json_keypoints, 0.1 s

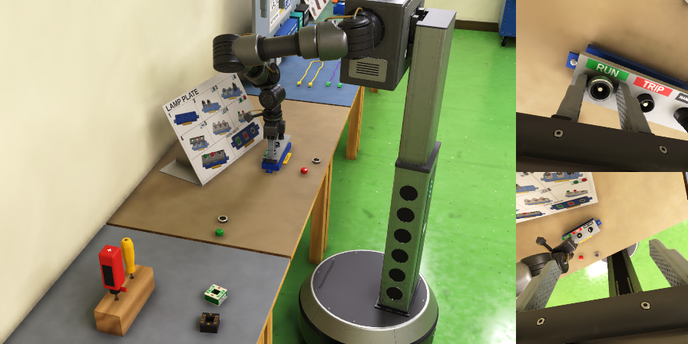R 452 -51 502, 0 0 -100, -14 -99 0, 110. L 368 153 63, 0 1 -100, 26 -97 -1, 38. Base. Camera -379 1968 1166, 35 -78 -52, -92 -40 0
{"right": {"points": [452.3, -51.1, 621.7, 461.6, 13.6, 501.9, 442.8, -115.1, 501.5]}, "left": {"points": [368.7, 151.9, 182.7, 375.6, 125.2, 62.4, 360.6, 180.8, 63.0]}, "base": [0.0, 0.0, 0.000]}

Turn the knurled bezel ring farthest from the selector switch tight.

{"right": {"points": [451.7, -50.8, 621.8, 461.1, 13.9, 502.0, 442.3, -114.8, 501.6]}, "left": {"points": [368.6, 153.0, 183.5, 379.3, 124.3, 63.2, 356.4, 183.6, 63.9]}, "base": [0.2, 0.0, 0.000]}
